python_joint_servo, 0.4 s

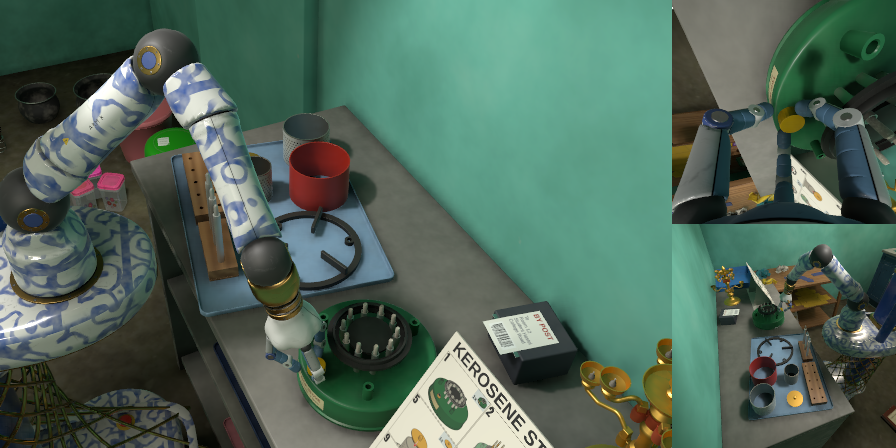R joints -2 42 -50 113 64 39 -71, 461 -277 83, 25 -8 -97, 92 -28 26, 32, tips 0 -22 145, 22 11 145, -23 13 146. Torso joints 573. Base. Camera 284 -960 1052, 22 70 -68, 96 -26 4
arm.servo_j([-0.034, 0.728, -0.872, 1.972, 1.117, 0.689, -1.235])
arm.gripper.move(0.032)
arm.move_thumb(0.000, -0.022, 0.145)
arm.move_index(0.022, 0.011, 0.145)
arm.move_middle(-0.023, 0.013, 0.146)
torso.move(0.573)
base.move(0.000, 0.000, 0.000)

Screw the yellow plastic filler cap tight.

arm.servo_j([0.119, 0.716, -0.765, 1.902, 1.052, 0.781, -1.623])
arm.gripper.move(0.043)
arm.move_thumb(0.000, -0.029, 0.146)
arm.move_index(0.025, 0.015, 0.146)
arm.move_middle(-0.025, 0.015, 0.146)
